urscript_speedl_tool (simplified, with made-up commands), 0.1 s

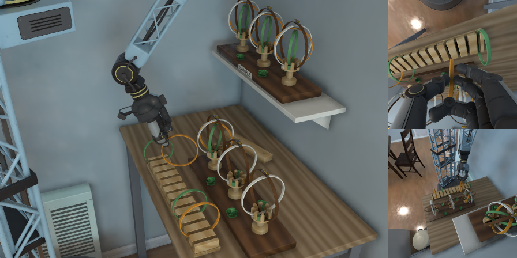R -102 759 1206, 38 92 1, -2 0 100, 5, tips 0 -17 176, 30 18 178, 0 11 177, -30 -25 119. Base. Camera 949, 0 51 86, 100 0 0

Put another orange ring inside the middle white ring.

speedl(in_tool([-0.130, -0.044, 0.025, 0.19, -0.49, 0.55]), a=5)
rq_move(255)
set_thumb([0.000, 0.000, 0.000])
set_index([0.000, 0.000, 0.000])
set_middle([0.000, 0.000, 0.000])
set_ring([0.000, 0.000, 0.000])
set_base([0.000, 0.000, 0.00])
